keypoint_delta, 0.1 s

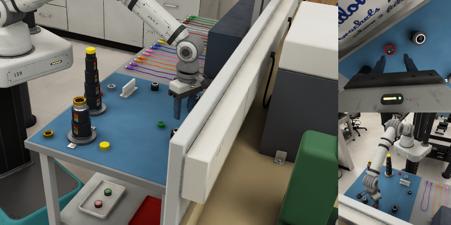R 90 666 1088, 0 100 -1, -74 -1 -67, 51. Base. Camera 732, 3 52 85, 100 -6 0

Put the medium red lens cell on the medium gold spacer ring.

R517520504502500500502501500 B500500500
